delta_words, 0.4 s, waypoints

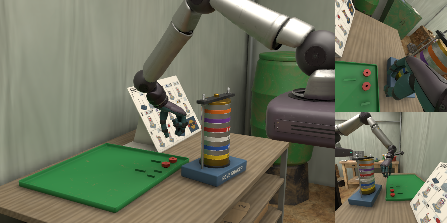R 17 407 1407, 1 100 6, 86 -4 51, 29, tips 15 25 124, 24 69 126, 7 69 125, -10 40 66, -21 39 59. Base. Camera 551, 0 23 97, 100 0 0

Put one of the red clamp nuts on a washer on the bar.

R down 61 open 1t500500500i500500500m500500500r500500500l500500500 B500500500
